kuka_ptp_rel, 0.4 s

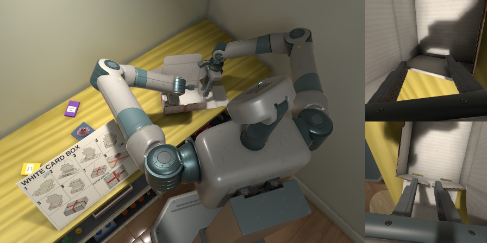R joints 85 30 -118 89 99 -54 -31, 593 -143 72, -11 19 -98, 99 -8 -13, 35. L joints 83 16 -122 101 42 -66 18, 634 60 66, 49 5 -87, -87 -1 -49, 80. Torso joints 850. Base. Camera -229 350 1367, 45 -22 -86, -30 -95 8

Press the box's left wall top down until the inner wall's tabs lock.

R: PTP_REL {A1 -0.10, A2 -0.11, A3 0.06, A4 -0.34, A5 0.18, A6 -0.08, A7 -0.27}
R: GRIP(39.2)
L: PTP_REL {A1 -1.22, A2 -0.10, A3 -0.46, A4 -2.20, A5 -0.17, A6 2.07, A7 -1.77}
L: GRIP(79.8)
